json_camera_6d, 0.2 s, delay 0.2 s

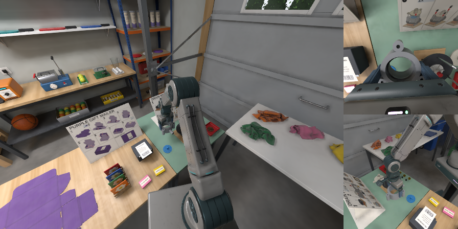R -43 87 903, 0 74 68, 78 -43 46, 95. Base. Camera 822, 0 -73 -68
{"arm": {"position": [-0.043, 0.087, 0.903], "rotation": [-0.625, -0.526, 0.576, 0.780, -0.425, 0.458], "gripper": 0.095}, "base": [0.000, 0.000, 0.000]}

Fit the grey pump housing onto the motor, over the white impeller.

{"arm": {"position": [0.009, 0.021, 0.864], "rotation": [-0.625, -0.526, 0.576, 0.780, -0.424, 0.459], "gripper": 0.085}, "base": [0.000, 0.000, 0.000]}
